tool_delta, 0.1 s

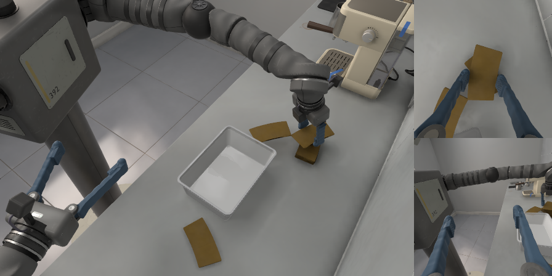R -230 483 330, 29 7 95, 96 1 -29, 124. L 307 699 569, 29 95 14, 43 0 -90, 58. Camera 776, 0 79 62, 100 0 0

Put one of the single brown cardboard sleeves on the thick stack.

R500500500500500500500 L491509522500502499495
